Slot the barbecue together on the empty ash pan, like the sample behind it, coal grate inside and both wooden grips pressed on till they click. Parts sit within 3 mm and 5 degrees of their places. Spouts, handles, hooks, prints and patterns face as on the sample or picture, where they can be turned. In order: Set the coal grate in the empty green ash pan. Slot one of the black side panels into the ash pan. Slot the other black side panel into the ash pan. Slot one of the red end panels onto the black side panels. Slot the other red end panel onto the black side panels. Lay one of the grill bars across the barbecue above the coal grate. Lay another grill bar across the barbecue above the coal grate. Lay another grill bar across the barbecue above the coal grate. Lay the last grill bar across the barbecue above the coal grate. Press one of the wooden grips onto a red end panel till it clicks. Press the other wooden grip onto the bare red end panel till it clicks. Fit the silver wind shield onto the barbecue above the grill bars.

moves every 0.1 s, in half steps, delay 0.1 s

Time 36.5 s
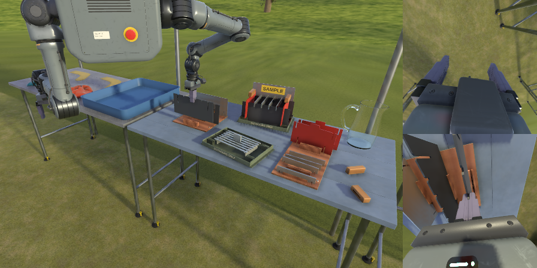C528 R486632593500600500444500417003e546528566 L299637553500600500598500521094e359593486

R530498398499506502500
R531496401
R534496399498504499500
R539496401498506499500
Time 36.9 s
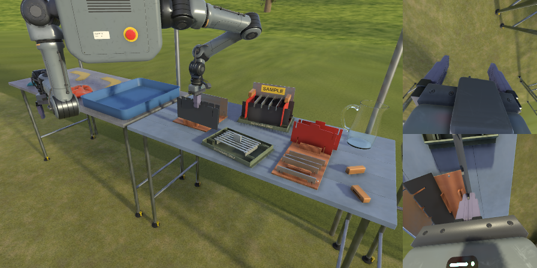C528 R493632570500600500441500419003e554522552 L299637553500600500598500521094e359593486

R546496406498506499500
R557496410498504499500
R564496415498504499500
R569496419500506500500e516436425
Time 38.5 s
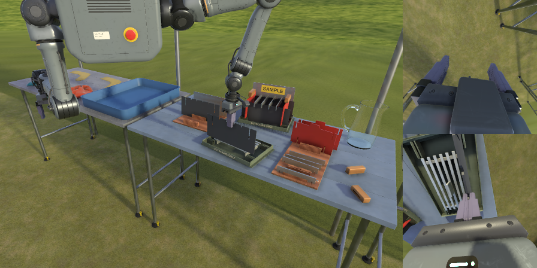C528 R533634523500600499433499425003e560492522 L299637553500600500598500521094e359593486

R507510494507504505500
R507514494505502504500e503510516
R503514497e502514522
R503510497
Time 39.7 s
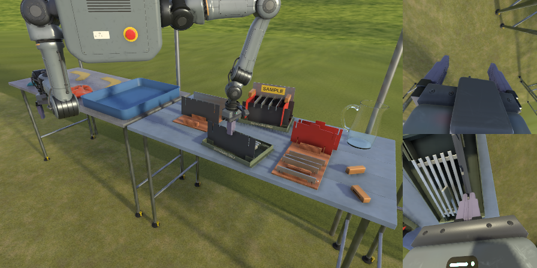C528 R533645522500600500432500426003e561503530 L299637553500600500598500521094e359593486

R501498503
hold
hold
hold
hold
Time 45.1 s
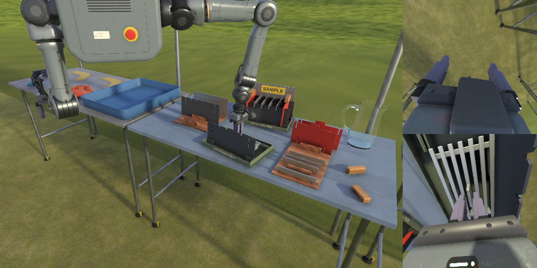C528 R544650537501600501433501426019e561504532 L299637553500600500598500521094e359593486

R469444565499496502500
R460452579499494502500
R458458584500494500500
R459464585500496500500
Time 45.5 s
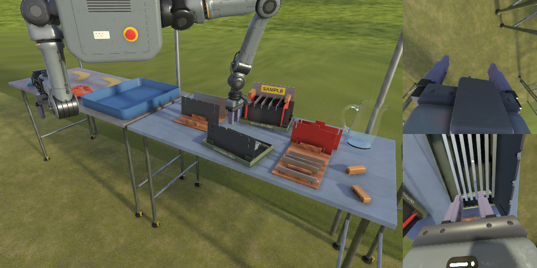C528 R537638552500600500435501424037e561500530 L299637553500600500598500522094e359593486

R459472587500496500500
R455478590500494500500
R455480592500494500500
R455482590500494500500
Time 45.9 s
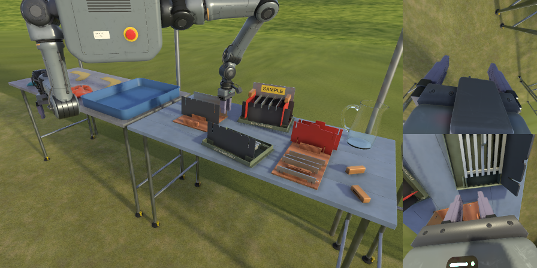C528 R527632571500600501439501421037e560506536 L299637553500600500598500521094e359593486

R456484588500494500500
R455486590500494500500
R455488592500494500500
R455492590
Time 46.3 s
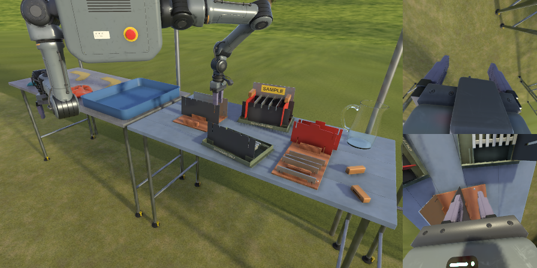C528 R517628591500600501442501418037e557516548 L299637553500600500598500521094e359593486

R459496585500496500500
R465498570500496500500e470530557
R475498550
R486498531500498500500
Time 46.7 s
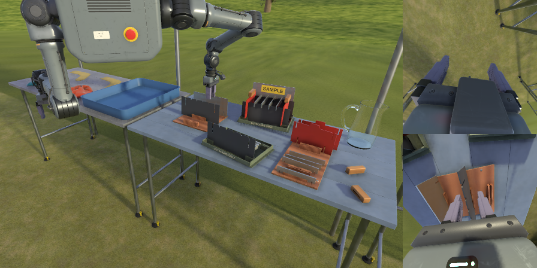C528 R509627608500600500444500417037e551523559 L299637553500600500598500521094e359593486

hold
hold
hold
R500500500
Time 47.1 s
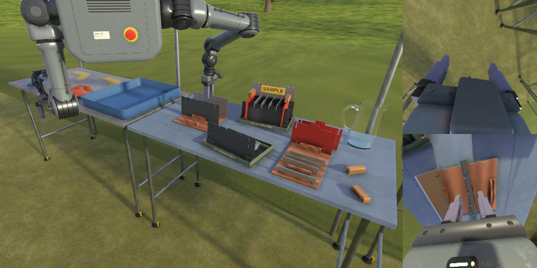C528 R508627610500600500445500416037e550524561 L299637553500600500598500521094e359593486

R497502501
R486506508
R474512518
R459518529
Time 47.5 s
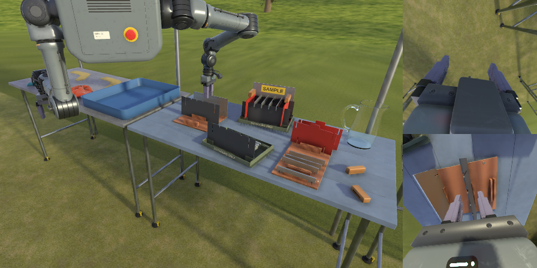C528 R505629612500600500445500416037e548525563 L299637553500600500598500522094e359593486

R448524536
R446530535
R455536530
R475542516
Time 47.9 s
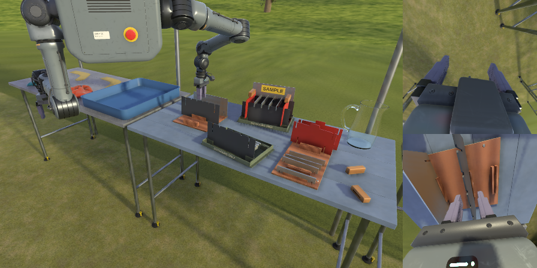C528 R494635619500600500445500416037e540533572 L299637553500600500598500522094e359593486

R492544505500500500464
R500538500
R500530500
R500516500
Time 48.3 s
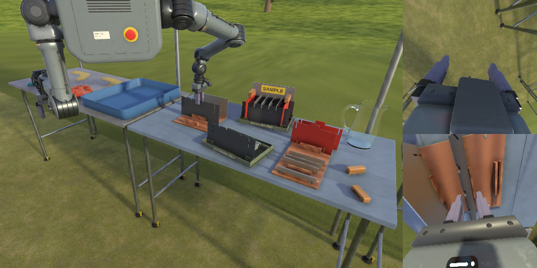C528 R493643620500600500445500416017e536537574 L299637553500600500598500521094e359593486

hold
hold
hold
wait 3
R502498501
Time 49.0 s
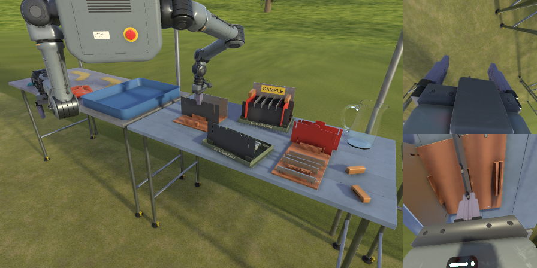C528 R493644620500600500445500416003e536537574 L299637553500600500598500521094e359593486

hold
hold
R501482503
R502462501
R508440495
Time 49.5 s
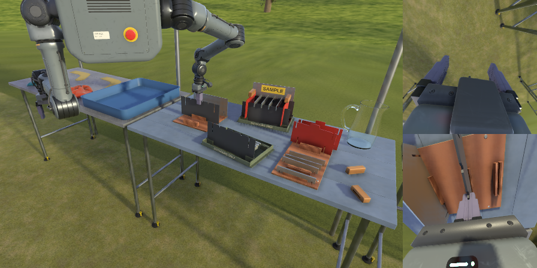C528 R493641620500600500445500417003e538536573 L299637553500600500598500521094e359593486

R518430481
R540452457500504500500
R559482435
R569498419498504499500
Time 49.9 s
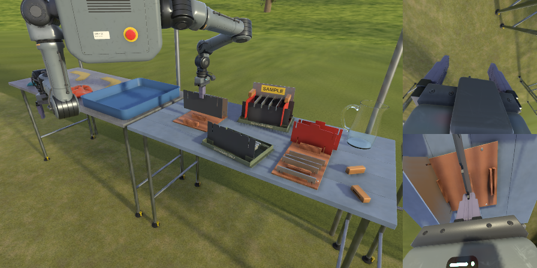C528 R501631611500600501444500417003e547528564 L299637553500600500598500521094e359593486

R568498421500506500500
R569498425500506500500
R569498424498504499500
R569496424498504499500
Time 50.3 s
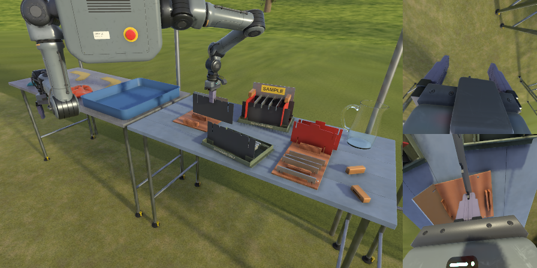C528 R516632594500600500440500420003e556518549 L299637553500600500598500521094e359593486

R569496424500504500500
R570496422501504498500
R568496423499506497500e514448441
R569496424498506499500
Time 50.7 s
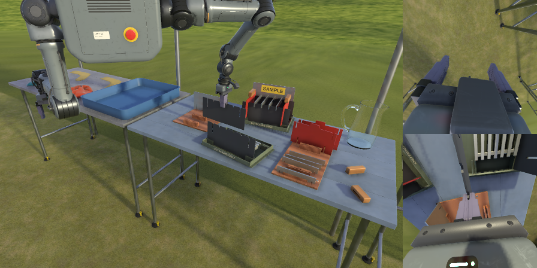C528 R531632577500600501438501422003e560506536 L299637553500600500598500521094e359593486

R569496425500504500500
R570496422498504499500
R568496423498506499500
R566496427
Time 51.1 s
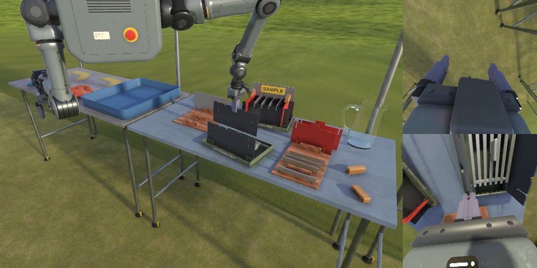C528 R546632560499600501435500424003e560496527 L299637553500600500598500522094e359593486

R561496433501504498500
R544504452
R525510473498502499500
R508506490
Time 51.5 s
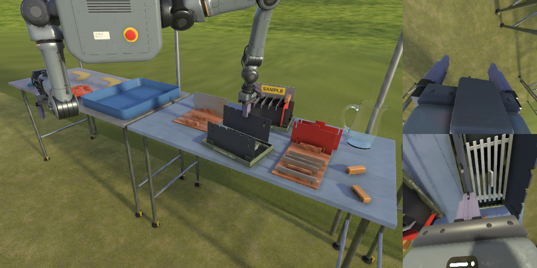C528 R556634549500600500433500426003e560493524 L299637553500600500598500522094e359593486

R505498498
hold
hold
R501504498503500503500e501506492
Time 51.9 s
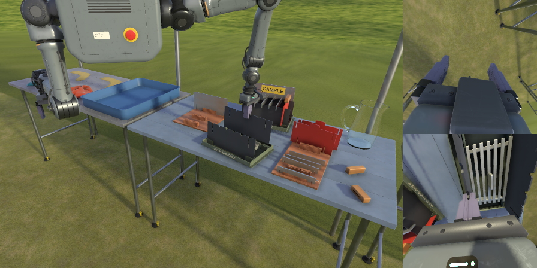C528 R556634549499600501433500426003e560493524 L299637553500600500598500522094e359593486

R503510497507500505500
R504514495
R503514497502500501500
R503510497
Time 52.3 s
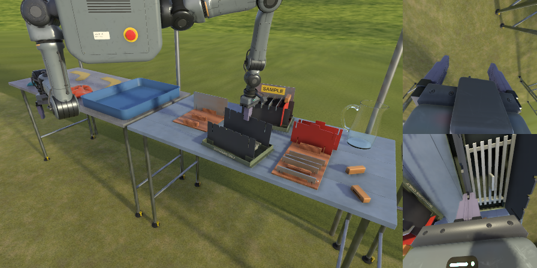C528 R557638548497600503433501426003e561495524 L299637553500600500598500521094e359593486

R505504498
R504506500498500499500
R501510503497500497500
R496516505496500494500
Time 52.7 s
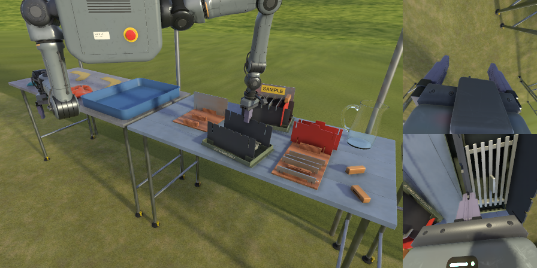C528 R557640548498600502433500426003e561497526 L299637553500600500598500521094e359593486

R496520505496500494500
R498516506
R499508502
R502502501
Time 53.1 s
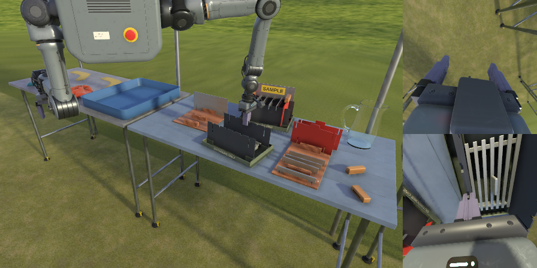C528 R556644549500600500433500426003e561502529 L299637553500600500598500521094e359593486

hold
hold
R500496500
hold
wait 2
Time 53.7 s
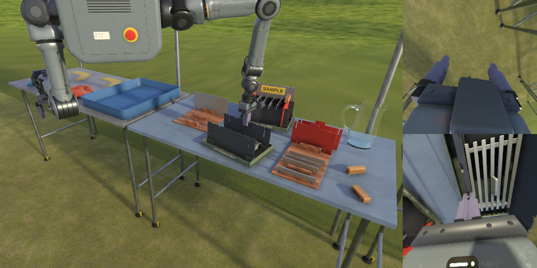C528 R556645549500600500433501426003e561502529 L299637553500600500598500521094e359593486

R502500501500500500512
hold
hold
hold
hold
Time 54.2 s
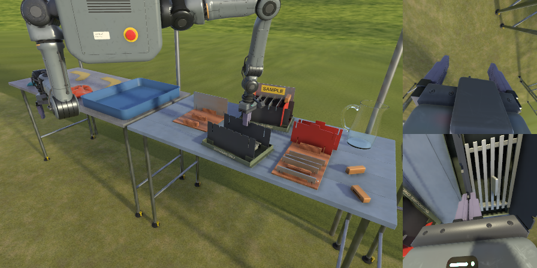C528 R557645549500600500433500426015e561502530 L299637553500600500598500521094e359593486

hold
R500494500
R500476500
R497458507500500500521
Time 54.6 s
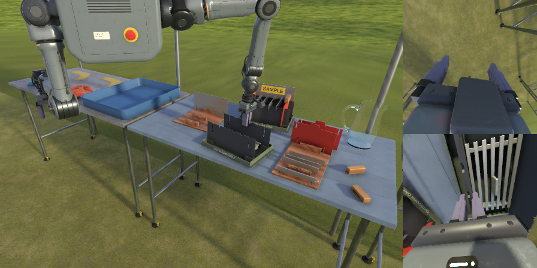C528 R557643549500600500433500426015e561500528 L299637553500600500598500521094e359593486

R496442528500496500500
R491434552500492500500
R486440576500490500500
R483452592500486500500
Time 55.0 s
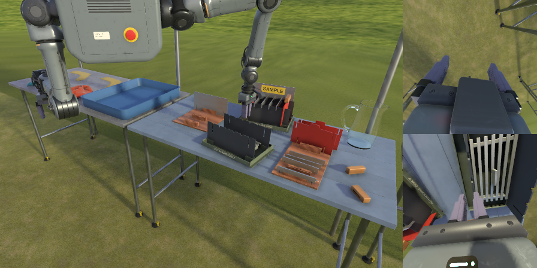C528 R555629559500600501437501422036e560493524 L299637553500600500598500522094e359593486

R482462600500486500500
R483470603500486500500
R482476604500486500500
R480480606500486500500
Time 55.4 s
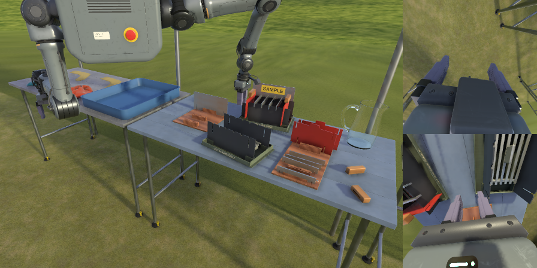C528 R551623579500600501445501417036e560498530 L299637553500600500598500521094e359593486

R480482606500484500500
R482484604500484500500
R481488606500486500500
R480490604500486500500
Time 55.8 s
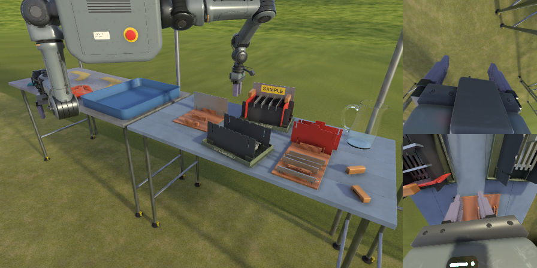C528 R547619602500600501455501411036e559510543 L299637553500600500598500521094e359593486

R481492602500488500500
R484496588500490500500
R488498566501492498500
R493500542501494498500e481514538
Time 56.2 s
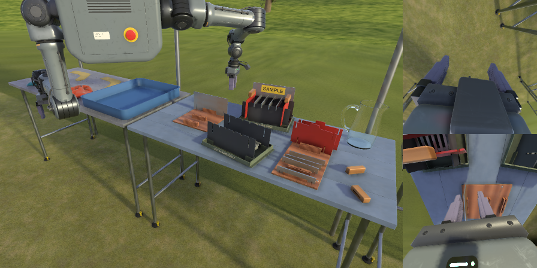C528 R542617622499600501463500407036e553521556 L299637553500600500598500521094e359593486

R497500518
hold
hold
hold
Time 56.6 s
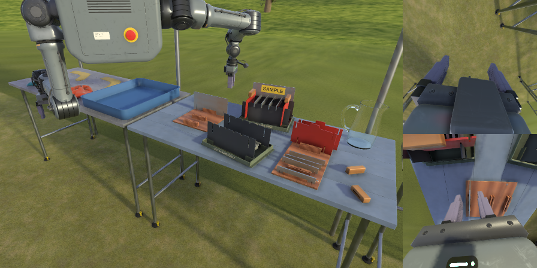C528 R542617626500600501465501406036e552521559 L299637553500600500598500521094e359594486

hold
hold
B497497497
B492489491
B485480483
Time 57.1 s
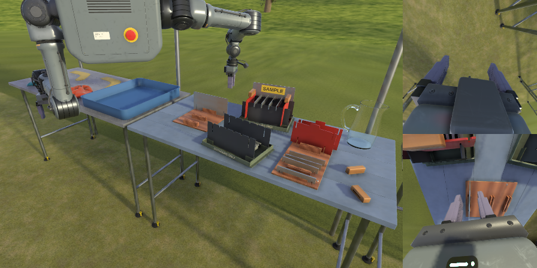C528 R543617625500600501464501407036e554521556 L300637553500600500598500521094e361594486

B477472476
B471465470
B466459465
B462454460
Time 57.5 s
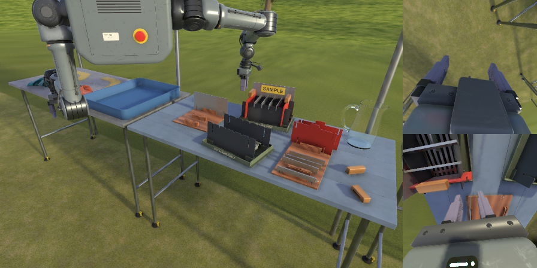C528 R568617607500600501457501410036e576521535 L320637555500600500599500513094e377594482

B459451457
B458450456
B458450457
B460452458
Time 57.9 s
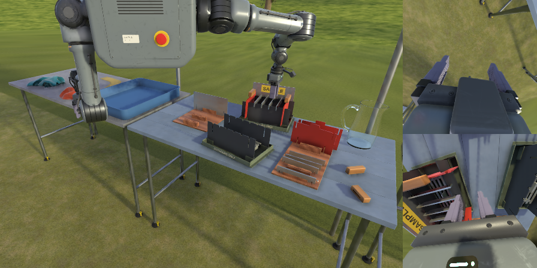C528 R606617573500600501445501416036e604521500 L354637553500600500600500500094e400594474

B463455460
B466459464
B471465470
B477472476
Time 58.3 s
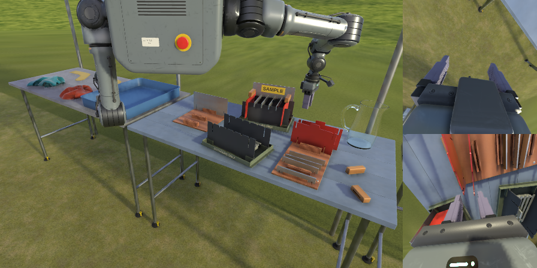C528 R636617538500600501436501423036e624521468 L383637548500600500599500488094e418594465

B484480483
B491488490
hold
hold
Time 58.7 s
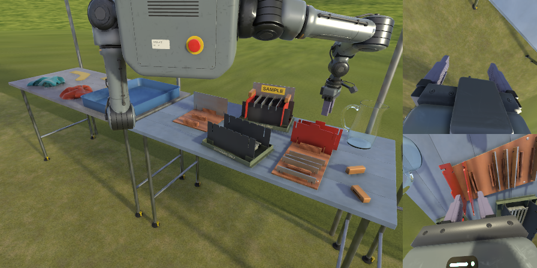C528 R646617523500600501432501426036e630521457 L394637545500600500599500484094e424594461

hold
hold
hold
hold
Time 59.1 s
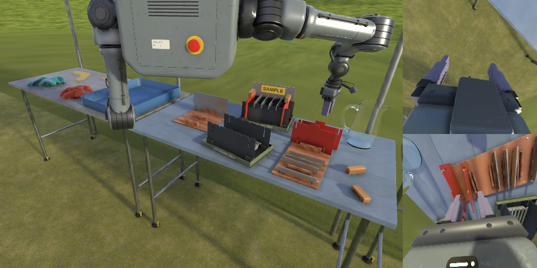C528 R646617524500600501432501426036e630521458 L393637546500600500599500484094e424594462

R499516502
R500532504
R499538504
R499534504498498499500
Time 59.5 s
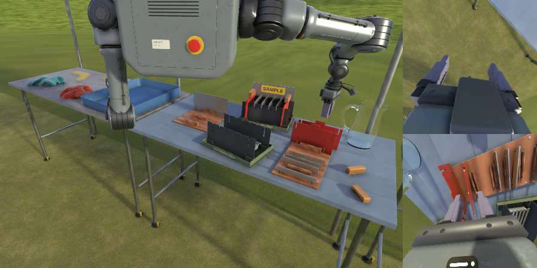C528 R646623525500600501432501426036e629523460 L393637546500600500599500484094e424594462

R499520502
R499506502500500500500
hold
hold
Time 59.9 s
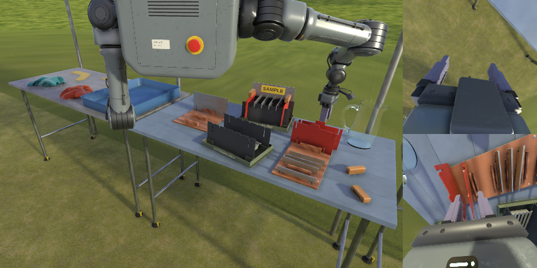C528 R646625525500600500433500426036e629525461 L393637546500600500599500484094e424594462

R500500500
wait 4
R493506508
R485514518
R479524528
R477530532
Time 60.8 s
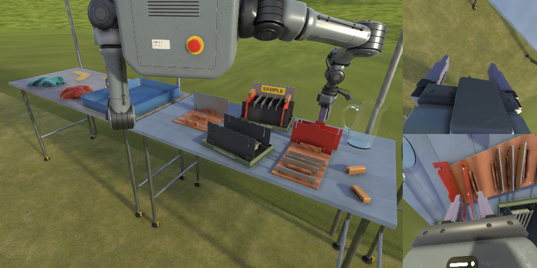C528 R644627528500600500433500426036e628527464 L393637546500600500599500484094e424594462

R480536525
R488540515
R495540507
R499536504500500500464
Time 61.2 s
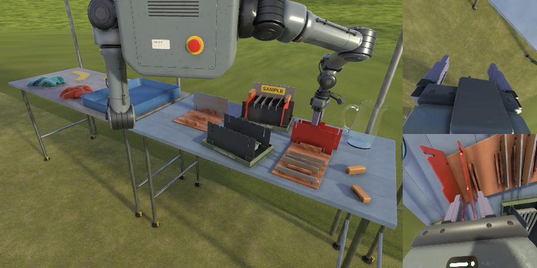C528 R640636532500600500433500426036e626532470 L393637546500600500599500484094e424594462

R500528500
R500522500
R501512498
hold
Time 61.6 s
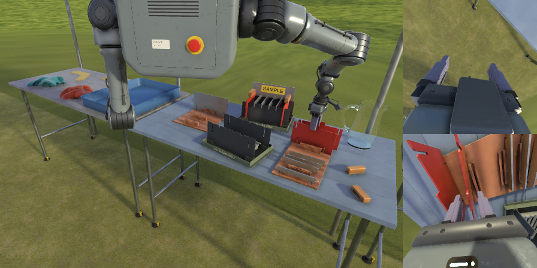C528 R640642532500600500433500426023e624535471 L393637546500600500599500484094e424594462

hold
hold
hold
hold
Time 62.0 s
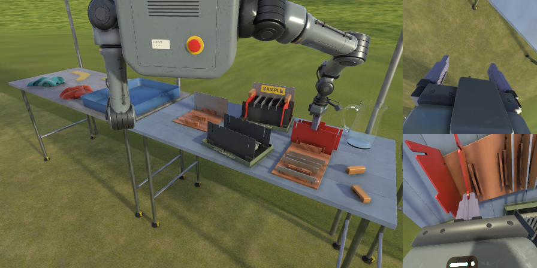C528 R640642532500600500433500426003e624535471 L394637546500600500599500484094e424594462

R499484502
R497466501
R485446505500494500500
R467434509500486500500
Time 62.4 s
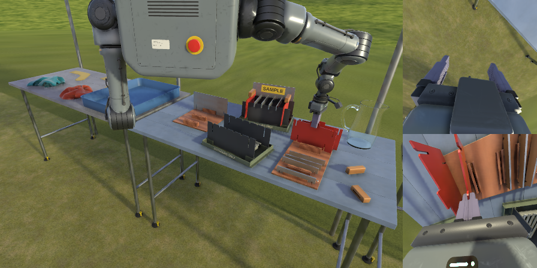C528 R638635533500600500434500425003e626532469 L393637546500600500599500484094e424594462

R439438514500474500500
R423444518500468500500
R415448521499466502500
R414448523501464503500
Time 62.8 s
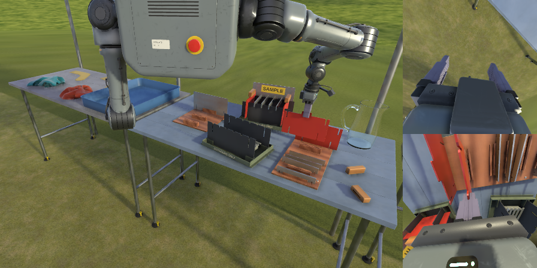C528 R623623536500600499452500412003e627528469 L393637546500600500599500484094e424594462

R415452528502464501500e496490526
R416456535500464500500e493482542
R417458544499464502500e488478555
R418460546501464503500e484468565
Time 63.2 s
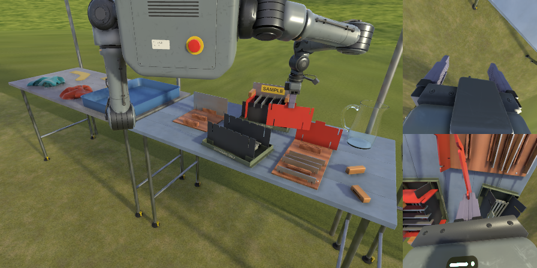C528 R604613543500600500479500402003e625525477 L393637546500600500599500484094e424594462

R420464547502464501500e480466565
R419466544500464500500e474464569
R415472534500466500500e473456565
R412478523502466501500e472454562
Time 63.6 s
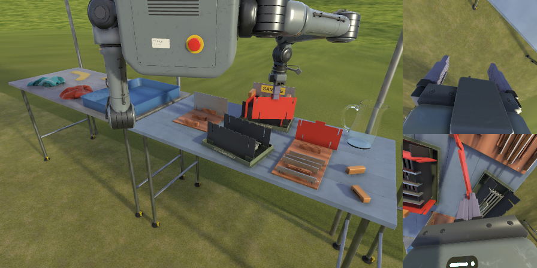C528 R586607552500600500506500400003e620517492 L393637546500600500599500484094e424593462

R410484507500464500500e470458553 Le500500500
R407488497500464500500e468470550
R403492491500466500500e465472549
R402498487499466502500e460480549
